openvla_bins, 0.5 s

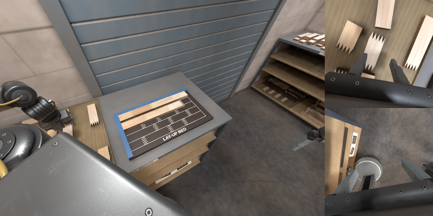R 509 154 419, 0 66 75, 88 36 -32, 110. L -502 97 669, -17 46 87, 82 -43 38, 58. Base. Head 29 49. Camera 647, 0 -66 -75

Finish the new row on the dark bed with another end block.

128 128 128 128 128 128 255 60 144 113 136 153 163 134 128 128 128 128 128
